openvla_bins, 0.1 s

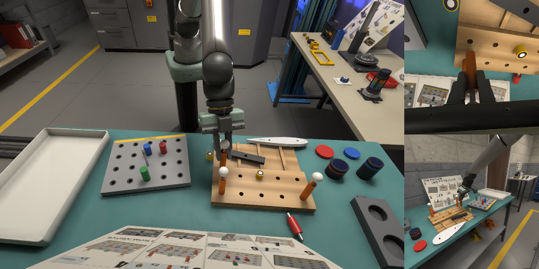R 58 56 543, 10 95 29, 98 -14 12, 17. Base. Camera 538, -1 -71 -70

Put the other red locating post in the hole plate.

128 134 133 128 128 128 1 128 128 128
